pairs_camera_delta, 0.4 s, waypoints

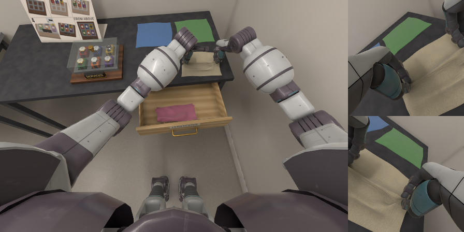R 264 -339 856, 0 41 91, -8 -91 41, 0, tips 23 53 150, 30 72 153, 6 70 152. L 76 -335 853, 1 42 91, -4 91 -42, 0, tips 22 -53 151, 30 -71 154, 6 -70 153. Base. Head 0 66. Camera 1522, 0 -41 -91

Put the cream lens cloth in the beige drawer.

R: position x=+0 y=-3 z=-7 rotation rx=-0.1 ry=+0.0 rz=+0.0 thumb thumb_x=+0 thumb_y=+8 thumb_z=-3 index index_x=+0 index_y=-8 index_z=-2 middle middle_x=+1 middle_y=-2 middle_z=+0 | L: position x=+0 y=-3 z=-7 rotation rx=-1.0 ry=-0.1 rz=+0.0 thumb thumb_x=+1 thumb_y=-10 thumb_z=-4 index index_x=+0 index_y=+10 index_z=-3 middle middle_x=+0 middle_y=+3 middle_z=-1 | base forward=+0 left=+0 turn_left=+0.0 | head pan=-0.2 tilt=+0.0
